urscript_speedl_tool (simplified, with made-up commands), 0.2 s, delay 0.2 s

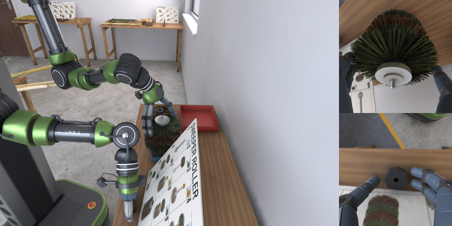R -103 578 361, -2 100 1, -12 -1 99, 54, tips 0 -36 146, 12 35 146, -12 34 146. L -15 433 607, 30 93 -23, 62 0 79, 126, tips 0 73 145, 12 -76 145, -12 -76 145. Base. Camera 601, 2 54 84, 100 -3 0

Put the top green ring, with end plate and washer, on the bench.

right: speedl(in_tool([-0.027, 0.083, -0.132, -0.06, -0.18, -0.40]), a=5)
right: rq_move(58)
right: set_thumb([0.000, -0.084, 0.001])
right: set_index([0.000, 0.084, 0.000])
right: set_middle([0.000, 0.084, -0.002])
left: speedl(in_tool([-0.054, 0.008, -0.160, 0.00, 0.00, 0.00]), a=5)
left: rq_move(18)
left: set_thumb([0.000, 0.000, 0.000])
left: set_index([0.000, 0.000, 0.000])
left: set_middle([0.000, 0.000, 0.000])
set_base([0.000, 0.000, 0.00])
